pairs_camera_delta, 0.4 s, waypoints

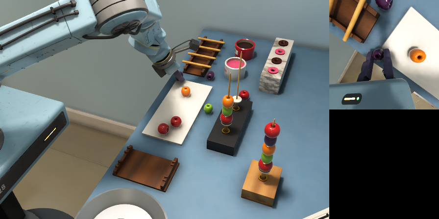R 46 -97 1153, 48 49 72, 40 61 -68, 23. Camera 740, -5 -73 -68

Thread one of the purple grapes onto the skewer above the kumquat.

position x=+1 y=-11 z=-15 grip=-2
